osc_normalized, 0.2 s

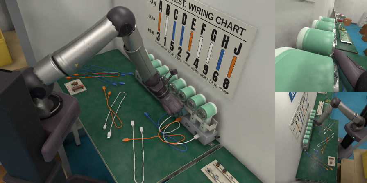R 368 -496 75, 33 -37 -87, -75 -67 -1, 2, tips 16 34 107, 18 57 108, 7 45 63, -10 43 56, -22 42 50. Base. Camera -459 -473 901, 73 17 -66, 24 -97 1

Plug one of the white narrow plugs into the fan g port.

[0.007, -0.010, 0.001, 0.000, 0.000, 0.000, 1.00, 0.000, 0.000, 0.000, 0.000, 0.000, 0.000, 0.000, 0.000, 0.000, 0.000, 0.000, 0.000, 0.000, 0.000, 0.000, 0.000, 0.000, 0.000]
